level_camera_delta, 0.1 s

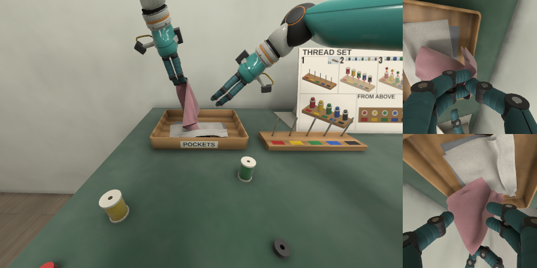R 59 125 432, -63 72 29, -33 10 -94, 44, tips 0 -31 145, 12 30 147, -12 30 146. L -67 82 466, 21 89 40, -8 -39 92, 0, tips 0 3 141, 12 -7 145, -12 -6 144. Base. Head 3 32. Camera 258, 0 53 85, 100 0 0

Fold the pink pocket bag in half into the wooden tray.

R495499490496512502499t500500500i500499500m500500500 L500500500t500486492i500515493m500513494 B500500500
